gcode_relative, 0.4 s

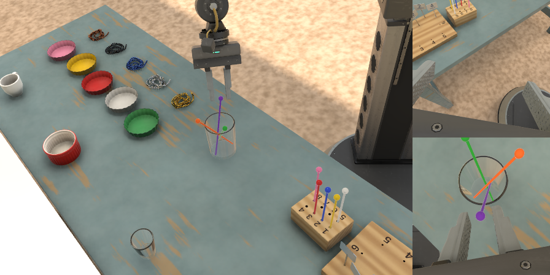R 296 -568 140, 45 4 -89, 17 -98 4, 28. L 445 28 288, 7 -73 -68, -99 3 -14, 110. Camera 1066 -449 834, -66 -15 -73, -9 99 -12

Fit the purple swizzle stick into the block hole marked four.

T1 G91 G1 X1.2 Y-0.2 Z-2.2
